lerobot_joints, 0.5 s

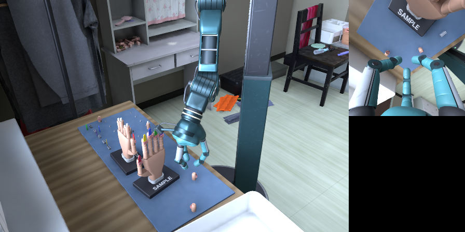R joints -93 36 86 -19 -87 -155, 87 528 139, 0 -2 -100, -46 -89 1, 26, tips 0 -21 152, 19 11 152, -18 11 153. Torso joints 683. Base. Camera -41 1267 783, 19 -82 -53, -98 -20 -4
{"j1.pos": -93.1, "j2.pos": 36.1, "j3.pos": 85.8, "j4.pos": -19.1, "j5.pos": -87.1, "j6.pos": -154.6, "grip.pos": 18, "thumb_x.pos": 0.0, "thumb_y.pos": -21.5, "thumb_z.pos": 152.2, "index_x.pos": 18.6, "index_y.pos": 10.7, "index_z.pos": 152.4, "middle_x.pos": -18.4, "middle_y.pos": 10.6, "middle_z.pos": 152.6, "t1.pos": 683.1, "forward.pos": 0.0, "left.pos": 0.0, "turn_left.pos": 0.0}

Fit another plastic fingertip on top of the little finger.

{"j1.pos": -93.4, "j2.pos": 45.1, "j3.pos": 54.7, "j4.pos": -12.2, "j5.pos": -61.7, "j6.pos": -160.9, "grip.pos": 18, "thumb_x.pos": 0.0, "thumb_y.pos": -20.9, "thumb_z.pos": 152.2, "index_x.pos": 18.9, "index_y.pos": 11.3, "index_z.pos": 151.6, "middle_x.pos": -17.8, "middle_y.pos": 10.2, "middle_z.pos": 151.8, "t1.pos": 683.1, "forward.pos": -0.1, "left.pos": 0.0, "turn_left.pos": 0.0}
